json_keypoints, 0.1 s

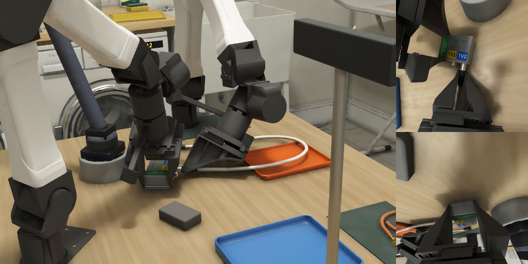R 132 -40 815, -8 37 -93, -97 -23 0, 49. L 167 31 819, -35 -54 -77, -24 84 -48, 13. Camera 517 -838 1254, -32 87 -36, 94 33 -5
{"right": {"points": [142.5, -83.6, 926.1, 166.1, -31.6, 814.9, 98.5, -47.4, 814.9]}, "left": {"points": [208.4, 95.5, 911.1, 162.6, 44.6, 811.2, 170.4, 17.1, 827.0]}}

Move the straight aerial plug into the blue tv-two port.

{"right": {"points": [142.5, -83.5, 926.1, 161.1, -32.6, 815.0, 103.3, -46.4, 814.9]}, "left": {"points": [206.3, 94.9, 910.9, 161.2, 39.7, 813.6, 166.6, 20.6, 824.7]}}
